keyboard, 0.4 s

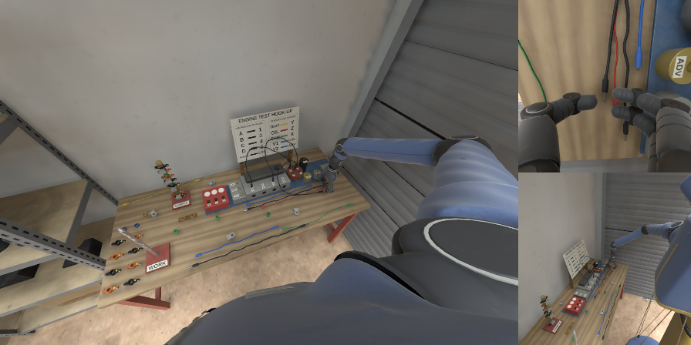R 438 954 699, 0 100 1, -23 -1 97, 22, tips 0 -23 159, 15 21 160, -15 22 160. Base. Camera 1011, 0 75 66, 100 0 0

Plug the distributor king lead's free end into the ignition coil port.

> a10 f47 s4 q1
